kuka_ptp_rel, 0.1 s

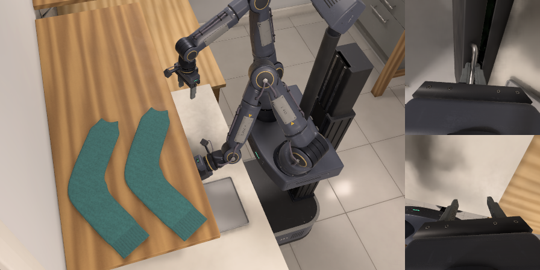R joints -25 12 -18 104 -17 67 -6, 407 -215 172, 0 1 -100, 35 -94 -1, 69. L joints -61 61 -57 128 5 -44 -60, 538 123 81, 91 1 -41, -41 -1 -91, 10. Torso joints 463. Base. Camera 725 866 1466, -20 -54 -82, -95 30 3

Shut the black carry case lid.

L: PTP_REL {A1 0.19, A2 0.39, A3 0.23, A4 0.05, A5 0.19, A6 -0.40, A7 0.10}
L: GRIP(7.0)
